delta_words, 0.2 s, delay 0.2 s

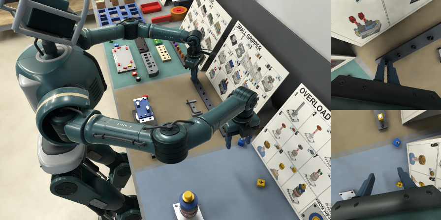R 197 830 681, 0 100 -1, 97 0 26, 63. L 78 907 1173, -1 100 -1, -48 -1 -88, 9. Base. Camera 938, -5 69 72, 100 7 0

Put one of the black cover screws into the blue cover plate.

R right 0 L left 13 up 40 near 11 ccw 6 close 9
